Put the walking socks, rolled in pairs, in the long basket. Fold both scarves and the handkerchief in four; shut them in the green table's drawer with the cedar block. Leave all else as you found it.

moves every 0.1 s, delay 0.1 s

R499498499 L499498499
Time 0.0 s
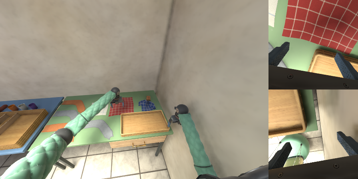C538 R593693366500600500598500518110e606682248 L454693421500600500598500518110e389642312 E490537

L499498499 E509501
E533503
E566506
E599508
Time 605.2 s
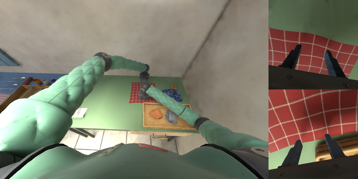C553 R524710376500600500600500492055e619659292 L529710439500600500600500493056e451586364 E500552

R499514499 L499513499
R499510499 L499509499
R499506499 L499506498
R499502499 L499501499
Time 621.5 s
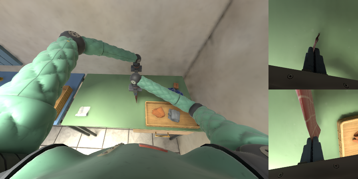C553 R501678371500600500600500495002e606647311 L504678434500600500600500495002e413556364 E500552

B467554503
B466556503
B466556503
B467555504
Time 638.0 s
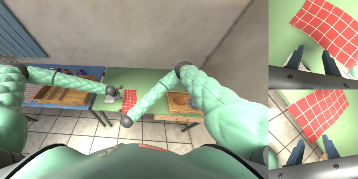C553 R491698335505580560540443572043e581595361 L465693378524590536537525411045e350574333 E500552

hold
L501499498
hold
R502499499501499500503 L501499497501501500500
R506501497504495499500e509508496 L500500490505504502500
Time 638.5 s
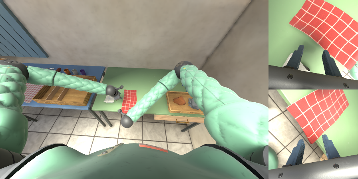C553 R491698335505579561539443572046e581595361 L466693377525590536536526410045e350574332 E500552

R510503494507491498500e516515492 L499501482510507504500
R512504493509490498500e518519489 L500500478512509504500
R511504493510490498500e517519489 L501499478513509504503
R510505494510490497500e516518489 L501501478513509505500
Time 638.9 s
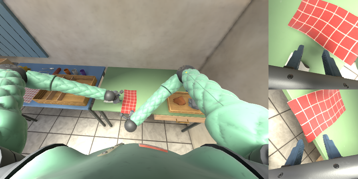C552 R495700333498572570528433569046e587603357 L465693370525585547524542412045e347579328 E500552

R509505494510489497503e516517489 L501501478512509505500
R508505495510489497500e516515489 L500500479512509504500
R507506495510490497500e516517488 L500501478512510504500
R505505497510490498500e515514488 L501501478513510504500
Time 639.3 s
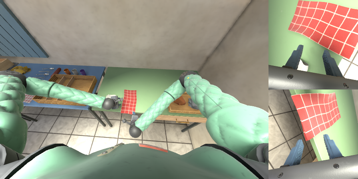C552 R498703331490561578514423562049e594610352 L465694361527577558509558419048e344585323 E500552

R503505496510490498500e515513489 L502501479513509504503e495520486
R502505497510491498500e514515487 L501501480513507504500e495522484
R501505498510494498504e513518486 L501502481514505503500e497522487
R501506499510497498500e511522483 L501504482515502501500
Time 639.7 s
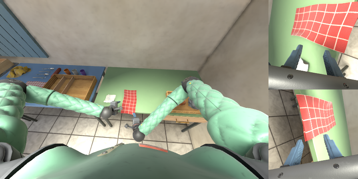C552 R499705331481550585504414551053e599618347 L465695353529566569497573432051e342594317 E500552

R501507499510499499503e511525480 L501508482515500500505
R501507499510500499500e510527477 L501511482516499500500
R500507499510501499500e508526478 L502514482516498500500
R501509499511501500500e507526477 L502517482516499499500
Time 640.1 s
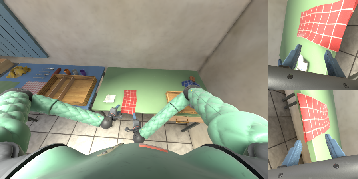C552 R499708331482539590502408540056e602627340 L465699346529551581497585447056e343603313 E500552

R501509499511501500505e506525477 L502519482516499499505e510537483
R500510498511501499500e505524477 L501521481516499500500
R499510498510500499500e504523477 L502522481516499500500
R499510499509500499500e502519480 L502521483515499500500
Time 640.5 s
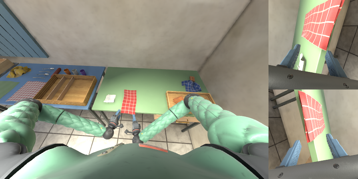C552 R498713331484523596501403523061e605640327 L466709338528528592498596472061e349622306 E500552

R500509500509501500503e499516484 L502520484513499500503
R500506500507501500500e499512488 L502514488510499500500
R499505499505500500500e501510489 L502511491507499500500
Re501505494 L501504495
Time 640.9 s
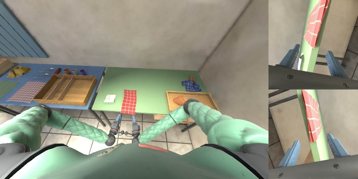C552 R498717331485512598501401513064e605647321 L466717333527513596499599487064e356632303 E500552

L501500498501500500500
hold
R501499499
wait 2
R502499501501500500500e503501497 L501499501501500500500
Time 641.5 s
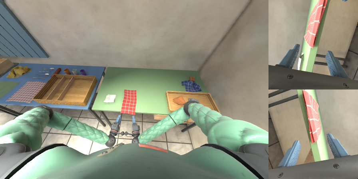C552 R498717331484512598501401512064e605647320 L466717333527512596499599488064e356633303 E500552

R502499504501500500497e506503493 L502499503501500500497
R503500506502500500500e508503492 L504500506502500500500
R503500508502500499497e507503493 L504500509502500500500
R503500510503500499500e506503493 L504499511503500500497
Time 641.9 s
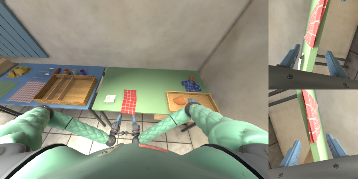C552 R498717333485510598501401510058e608649317 L467717335527510596499599490061e358633304 E500552

R502499511503500500500e505503494 L504499511503500500496
R502499511502500500500e505502493 L504499512
R501499510502500500497e505502494 L503499511501500500500
R501499510 L503498511
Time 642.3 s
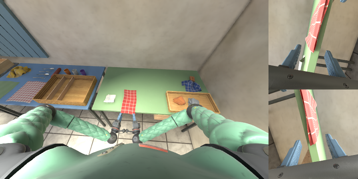C552 R499718338485507599500400507055e611650314 L468717340527507596499600493057e359634306 E500552

R500499510501500500500 L504499511501500500500
R500498510 L503499512
R500499508501500500500 L502499510501500500497
R500498506 L502498507
